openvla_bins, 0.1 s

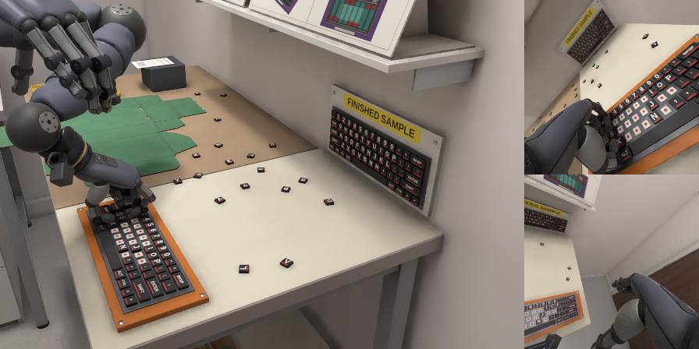R -219 -92 535, 0 88 47, 95 15 -29, 96, tips 15 -12 123, 21 106 124, 4 106 125, -13 107 122, -28 104 102. L -241 79 846, -5 83 55, -89 22 -41, 14, tips 17 -26 107, 17 -67 107, 6 -44 68, -10 -41 60, -22 -40 54. Base. Camera 485, 0 -88 -47

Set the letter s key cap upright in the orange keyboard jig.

128 128 128 128 128 128 255 128 128 128 128 128 128 128 128 128 128 128 128 128 128 128 130 126 128 129 130 127 45 128 128 128 128 128 128 128 128 129 128 128 128 128 129 129 128 128 128
